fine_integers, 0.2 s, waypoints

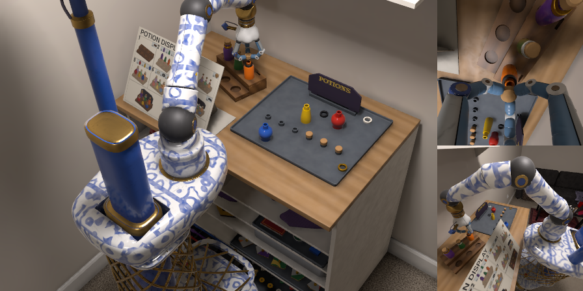R 600 168 144, 1 0 -100, 95 -31 1, 19, tips 0 -19 132, 14 8 132, -16 9 132. Base. Camera -722 -920 1409, 50 49 -71, 64 -76 -7
60026,16811,14427,25326,18472,128,1916,0,-1902,13188,1351,776,13183,-1569,909,13177,0,0,0

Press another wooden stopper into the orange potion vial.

60041,16750,14406,25374,18504,214,423,0,-661,12376,-449,-24,11883,295,-133,11709,8,13,-2
